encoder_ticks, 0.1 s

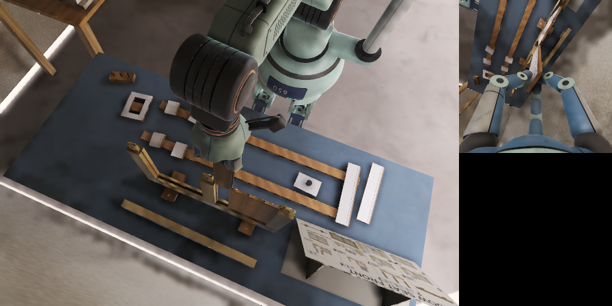R joints 6 28 57 2 93 -6, 550 -54 522, -6 2 -100, 100 0 -6, 4, tips 0 -14 147, 5 5 145, -6 5 144. Torso joints 301. Base. Camera 740 23 1026, -36 -12 -92, -38 92 3
2119,2362,2697,2066,3104,1978,4,0,-14,147,5,5,145,-6,5,144,301,0,0,2048

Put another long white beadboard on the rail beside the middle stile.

2128,2364,2693,2087,3108,1969,0,0,0,140,-7,-4,136,5,-3,136,301,0,0,2048
